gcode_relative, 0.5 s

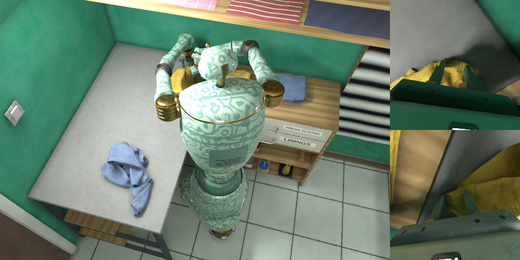R 503 33 19, 0 1 -100, -30 95 1, 40. L 636 88 17, 0 0 -100, 7 -100 0, 44. Base. Camera -790 221 1501, 54 -6 -84, -15 -99 -2

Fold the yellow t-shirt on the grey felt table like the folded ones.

T1 G91 G1 X0.6 Y0.0 Z-1.0 A0.4 B0.0 C0.1 S32.2
T2 G91 G1 X0.7 Y0.1 Z-1.3 A-0.3 B0.0 C0.0 S34.7
